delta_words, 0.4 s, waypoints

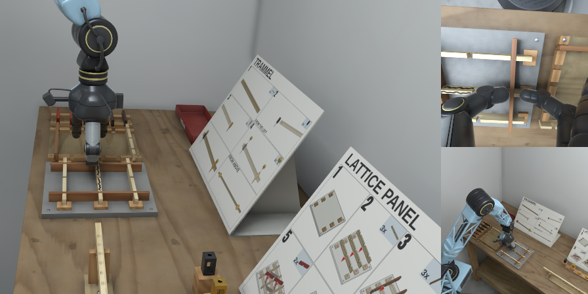R -230 538 1184, 0 100 -1, -24 1 97, 16, tips 0 -21 158, 30 122 159, 0 18 160, -30 124 157. Camera 569, 4 38 93, 99 -11 0

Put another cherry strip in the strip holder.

R down 12 tipaway 0 open 1t500500500i500503497m500500499r500500500
